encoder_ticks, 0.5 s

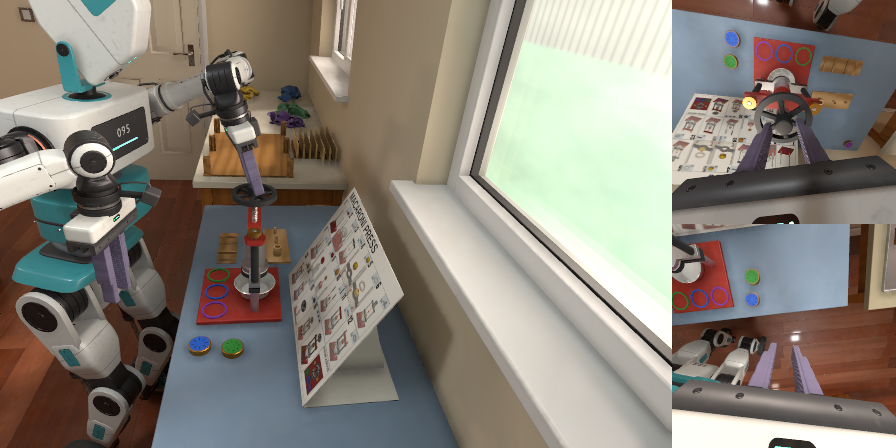R joints 105 79 -85 123 -76 106 41, 340 -350 268, 0 0 -100, 8 -100 0, 29. L joints 116 6 -91 81 -79 101 -71, 473 10 342, 21 15 -97, -57 82 0, 44. Torso joints 374. Base. Camera 798 -891 786, -11 86 -49, 98 18 9
3247,2947,1086,3442,1183,3250,2511,29,3367,2120,1015,2975,1147,3197,1238,44,374,0,0,2048

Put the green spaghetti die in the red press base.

3211,2920,1066,3448,1141,3192,2539,36,3403,2114,1019,2942,1176,3217,1214,44,374,0,0,2048
